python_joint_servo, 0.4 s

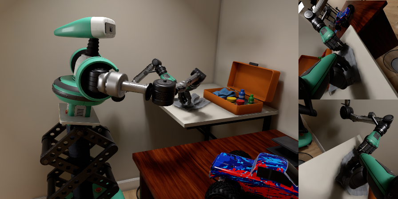R joints 93 43 -81 82 117 -67 -78, 574 -98 39, 23 10 -97, -28 96 3, 28, tips 15 26 124, 21 68 125, 4 68 125, -12 69 122, -27 71 109. L joints 48 12 -14 101 51 -98 -55, 559 82 41, 28 -1 -96, -12 99 -4, 29, tips 15 -25 124, 21 -68 125, 4 -69 125, -13 -68 122, -27 -71 109. Torso joints 188. Base. Camera -102 -1298 498, 33 89 -31, 94 -35 1
right.servo_j([1.627, 0.745, -1.407, 1.437, 2.034, -1.174, -1.354])
right.gripper.move(0.028)
right.move_thumb(0.015, 0.026, 0.124)
right.move_index(0.021, 0.068, 0.125)
right.move_middle(0.004, 0.068, 0.125)
right.move_ring(-0.012, 0.069, 0.122)
right.move_little(-0.027, 0.071, 0.109)
left.servo_j([0.832, 0.206, -0.246, 1.758, 0.899, -1.704, -0.952])
left.gripper.move(0.029)
left.move_thumb(0.015, -0.025, 0.124)
left.move_index(0.021, -0.068, 0.125)
left.move_middle(0.004, -0.069, 0.125)
left.move_ring(-0.013, -0.068, 0.122)
left.move_little(-0.027, -0.071, 0.109)
torso.move(0.188)
base.move(0.000, 0.000, 0.000)

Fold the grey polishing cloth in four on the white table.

right.servo_j([1.624, 0.748, -1.406, 1.440, 2.033, -1.173, -1.356])
right.gripper.move(0.027)
right.move_thumb(0.015, 0.025, 0.124)
right.move_ring(-0.012, 0.070, 0.122)
right.move_little(-0.027, 0.072, 0.109)
left.servo_j([0.827, 0.195, -0.241, 1.760, 0.888, -1.713, -0.963])
left.move_ring(-0.013, -0.069, 0.122)
